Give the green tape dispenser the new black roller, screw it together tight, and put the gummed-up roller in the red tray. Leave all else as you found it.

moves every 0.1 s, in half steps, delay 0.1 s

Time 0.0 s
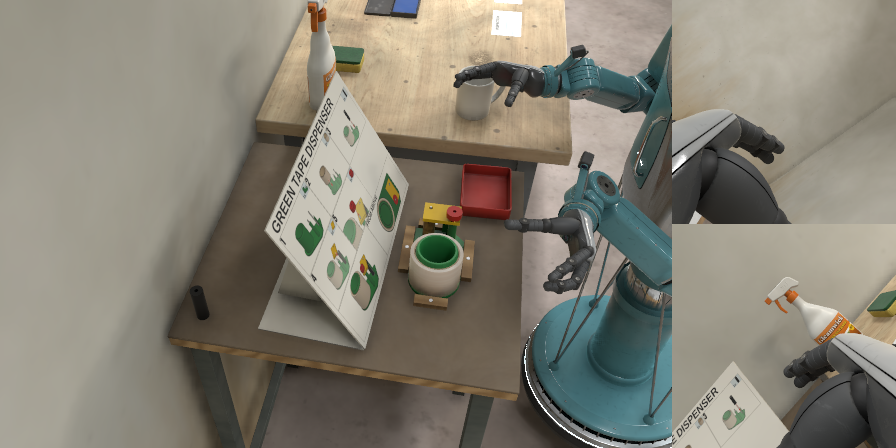C547 R564700527431494427427501569096t515488623i521606624m504606625e673736574 L566693416408483465464500593096t515512623i521394624m504394625e655733424

hold
L498498501
L491492508499504504500
L482484518495512509500
L470472529492520514500e483500493
L462458543488526519500e475502494
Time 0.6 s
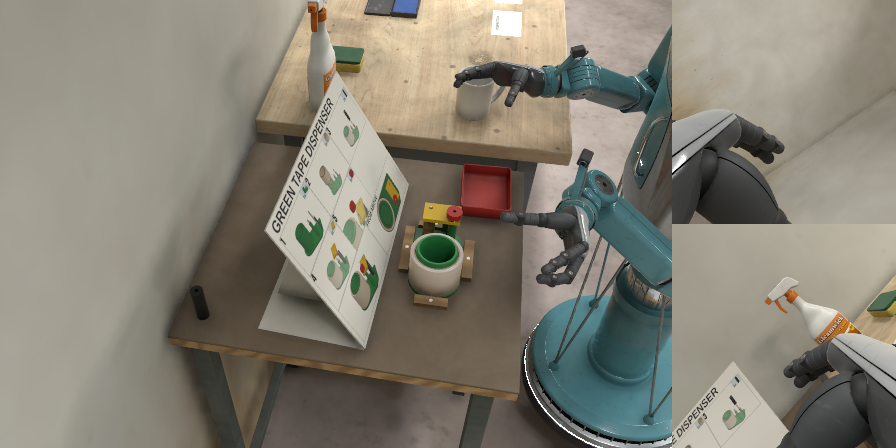C547 R564700527431494427427501569096t515488623i521606624m504606625e673736574 L562690420407476473472501596096t515512623i521394624m504394625e653733423

L455446559487534523500e462502493
L450438575483542528500e456500487
L449430591480550532500e448498484
L455424608476556532500e443494481
L465424623471562533500e437490479
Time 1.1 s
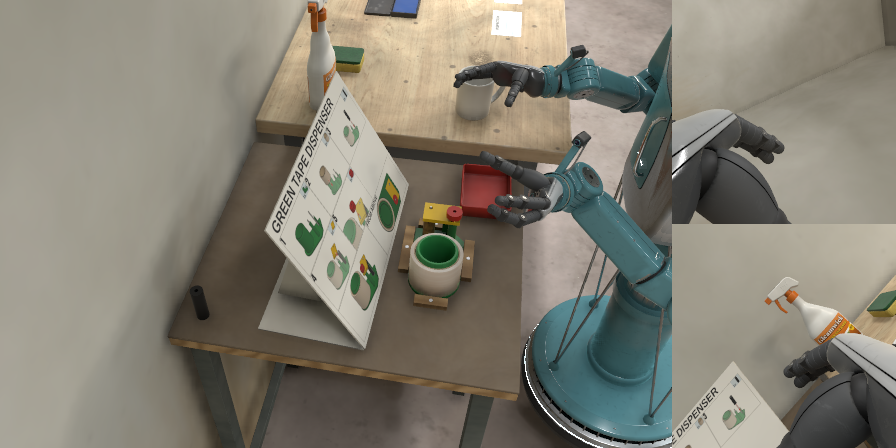C547 R564700527431494427427501569096t515488623i521606624m504606625e673736574 L550672443414452515509515599096t515512623i521394624m504394625e640733420

L476428635467566532500e434486478
L487436645464570531500e430480477
L500450652458574527500e428474474
L510470652452574521500e427468472
L520490646447572515500e427464472
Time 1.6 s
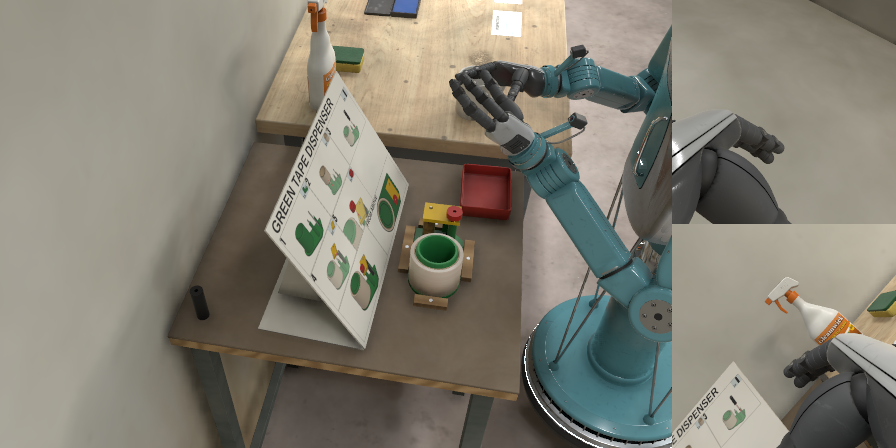C547 R564700527431494427427501569096t515488623i521606624m504606625e673736573 L549657484457450575554552566096t515512623i521394624m504394625e621728416

L526512635441570509500e427458472
L525534618437564502500e432452471
L521554596433556494500e436448470
L515570574430546489500e442444470
L508582548429536487500
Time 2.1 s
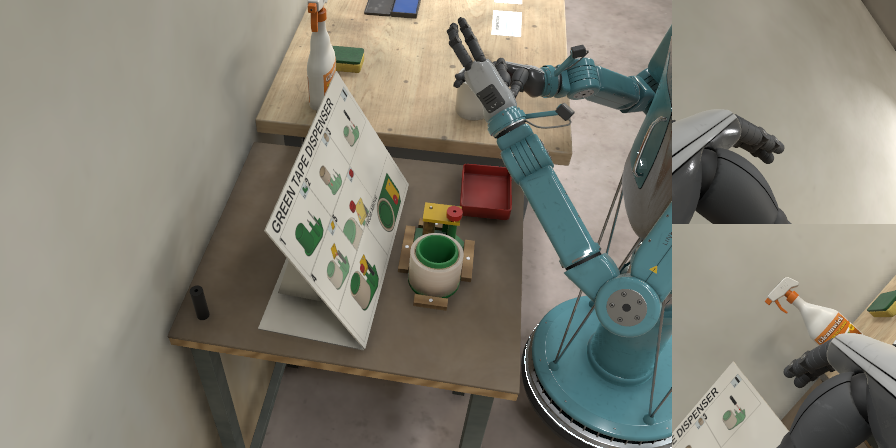C547 R564700527431494427427501569096t515488623i521606624m504606625e673736573 L557669514507502600572569494096t515512623i521394624m504394625e604716409

L497588524428526482500
L487586500431518479500
L479582479434510478500
L475572465439502480500
L474562455445496481500
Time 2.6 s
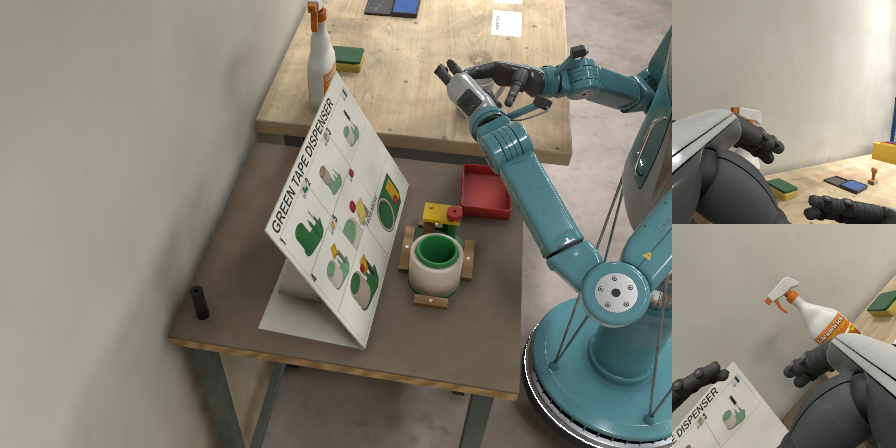C547 R564700527431494427427501569096t515488623i521606624m504606625e673736573 L554692512526554580578536450096t515512623i521394624m504394625e594702403

L474552448451492483500
L474542446457490485500
L477532451462488486500
L482522457470490489500
L487514467480492492500
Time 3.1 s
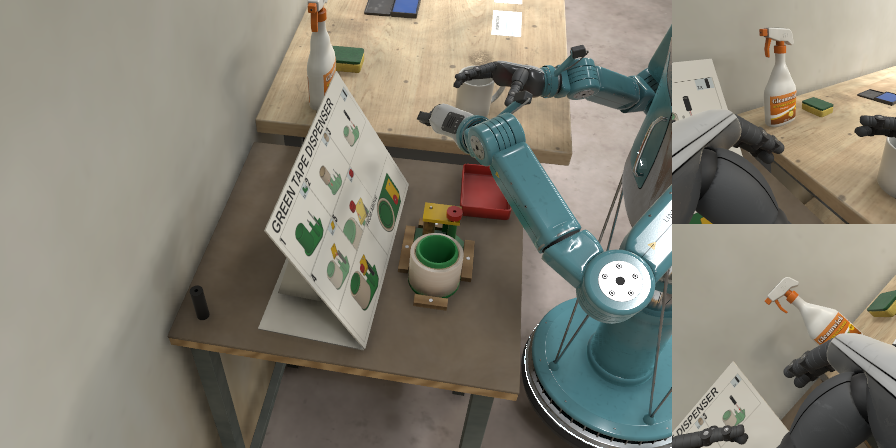C547 R564700527431494427427501569096t515488623i521606624m504606625e673736574 L548704498530576558586505449096t515512623i521394624m504394625e591693399

L490510476487494494500
L495506488492496498500
hold
hold
hold
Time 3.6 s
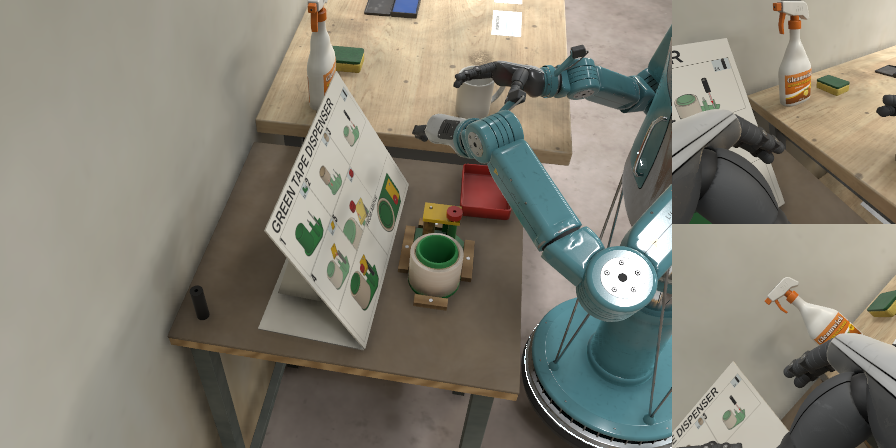C547 R564700527431494427427501569096t515488623i521606624m504606625e673736574 L547705495530579554587500452096t515512623i521394624m504394625e591691398

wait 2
R499498498502498501500
R500496492506492500500
R500494485510486501500
R501492484516480501500
R501494484521476500500e458472571
R502498486528474498500e452462582
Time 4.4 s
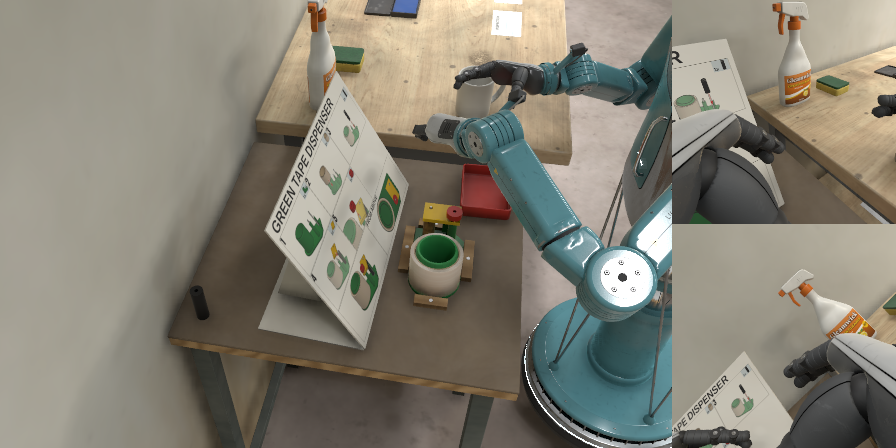C547 R565699524440501420420494560096t515488623i521606624m504606625e666732585 L547705495530579554587500452096t515512623i521394624m504394625e591691398

R506504494533472495500e449448591
R506508506538472493500e451430600
R508514521541474489500e456416604
R509516538544478486500e467402603
R512516556544482484500
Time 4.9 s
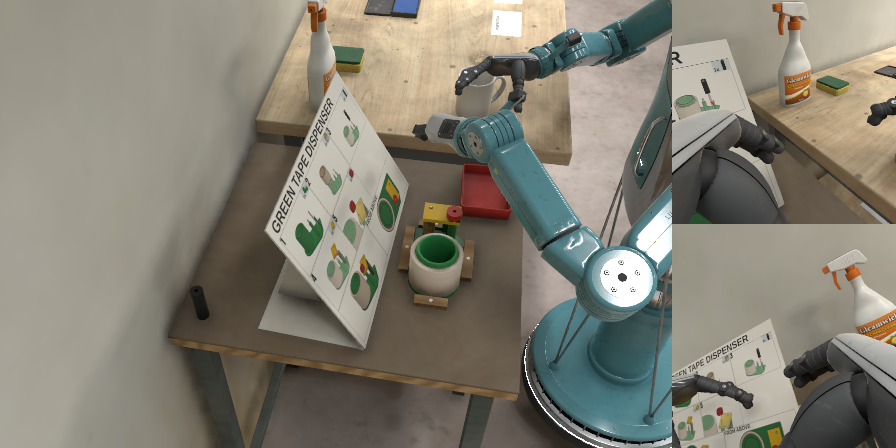C547 R567702525461532413408485535096t515488623i521606624m504606625e654714610 L547705495530579554587500452096t515512623i521394624m504394625e591691398

R513512573541486483500
R516508584537490480500e508388578
R517500589536496479500e517390568
R521492590529500482500e528400552
R524486585522502482500e538414541
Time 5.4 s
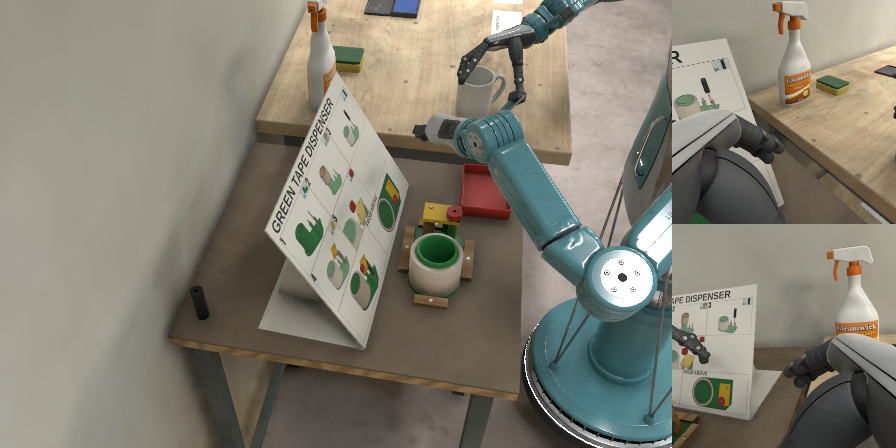C547 R572705546477565428403490523096t515488623i521606624m504606625e657686629 L547705495530579554587500452096t515512623i521394624m504394625e590691398

R525484577517504484500e541428529
R523482563512504487500e538442520
R520484550509504490500e533456514
R516488536506502494500e525472508
R511492520504502495500e515484505
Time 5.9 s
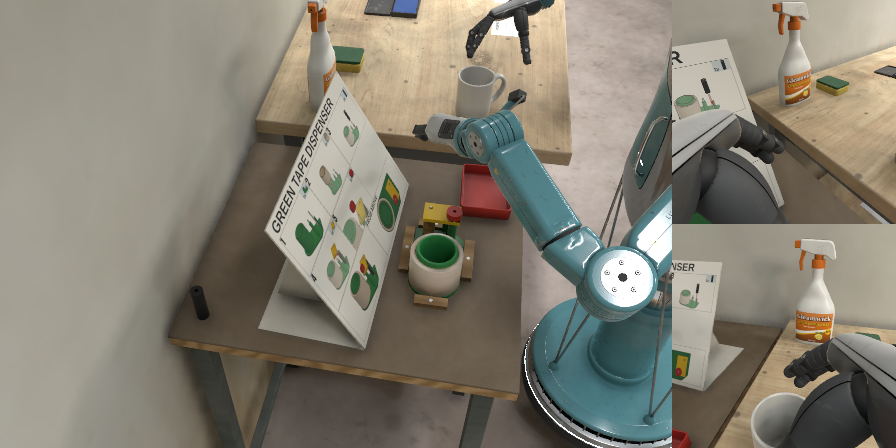C547 R578702564482576437403499526096t515488623i521606624m504606625e667672635 L547705495530579554587500452096t515512623i521394624m504394625e591691398

R503496509
hold
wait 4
Ri501500500m501500500
Ri502500500
Ri502500500m502500500
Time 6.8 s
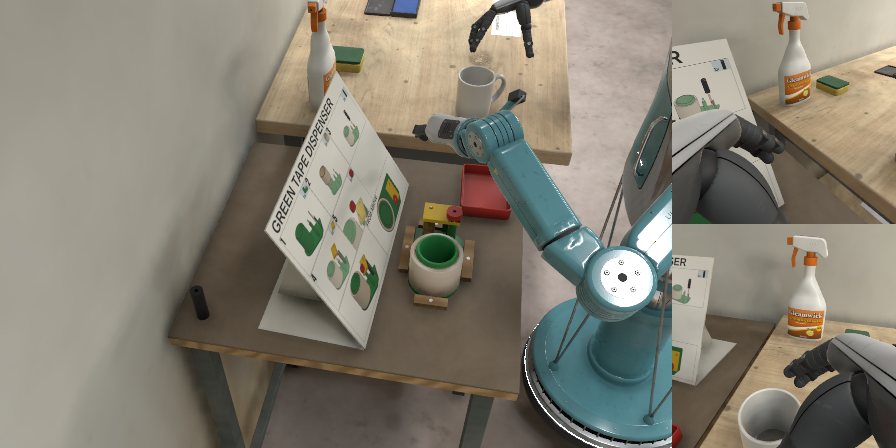C547 R579701566483577438403500526096t515488623i523605624m505606625e668671635 L547705495530579554587500452096t515512623i521394624m504394625e591691398

hold
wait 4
B501505505
B501517514
B502531525
B503543535
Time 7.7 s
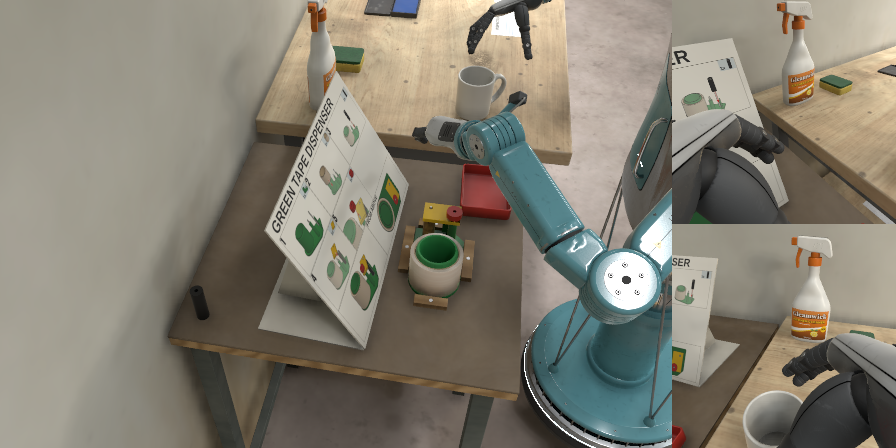C547 R576701560485577437403500523096t515488623i523606624m506606625e660671628 L546705488528579554589500454096t515512623i521394624m504394625e592691389

R498498493500500500500 B504553543
B504559548
B503561550
B503560549
B503555546
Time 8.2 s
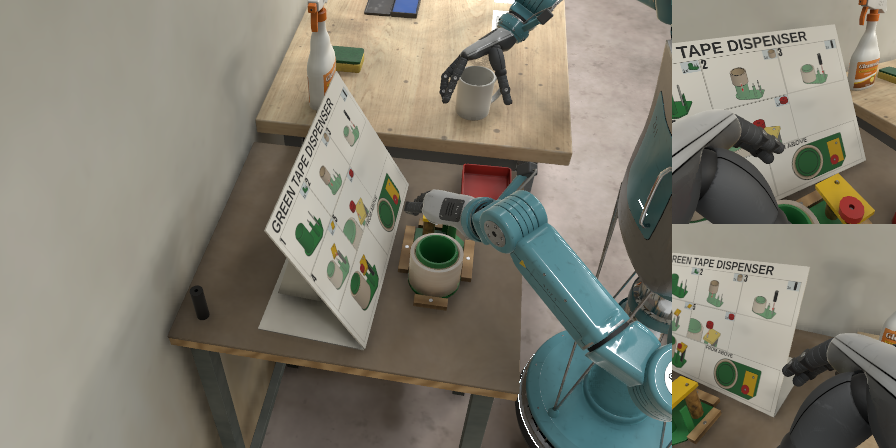C547 R557701512496577436400500506096t515488623i523606624m506606625e627671594 L540705436519579559595500470096t515512623i521394624m504394625e603691346

B503547539
B502536530
B502524520
B501510509
hold
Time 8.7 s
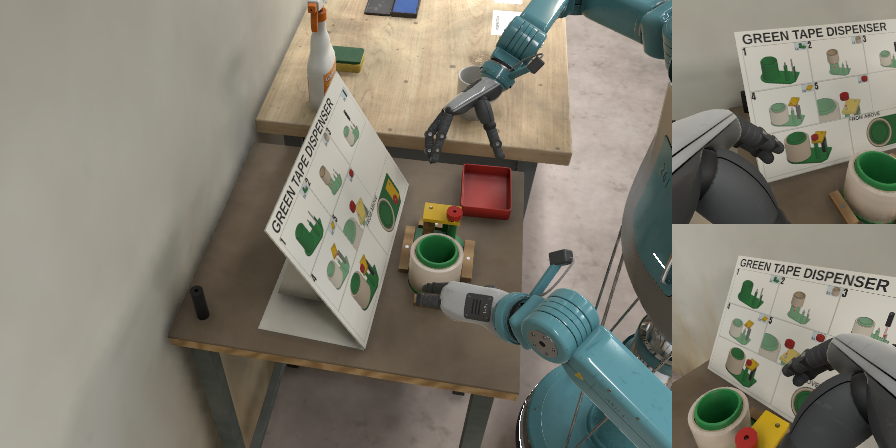C547 R550701478504577436400500495096t515488623i523606624m506606625e612671572 L541705401511579561598500481096t515512623i521394624m504394625e613691323

hold
hold
hold
hold
hold
